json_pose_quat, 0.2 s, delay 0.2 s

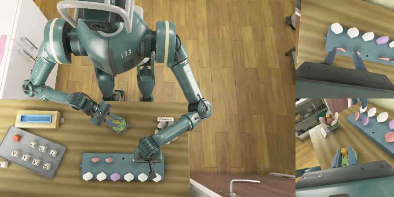R 348 4 91, 33 74 -59, 91 -41 -1, 19. L 525 155 106, 28 0 -96, 2 -100 0, 50. Base. Camera 489 152 1087, -26 0 -97, -3 100 0
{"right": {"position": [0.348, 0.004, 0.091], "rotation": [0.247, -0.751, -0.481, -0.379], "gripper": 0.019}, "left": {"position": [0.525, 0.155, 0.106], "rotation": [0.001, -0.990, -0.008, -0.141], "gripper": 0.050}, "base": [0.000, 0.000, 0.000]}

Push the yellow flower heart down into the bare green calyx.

{"right": {"position": [0.349, 0.003, 0.084], "rotation": [0.252, -0.751, -0.479, -0.378], "gripper": 0.012}}
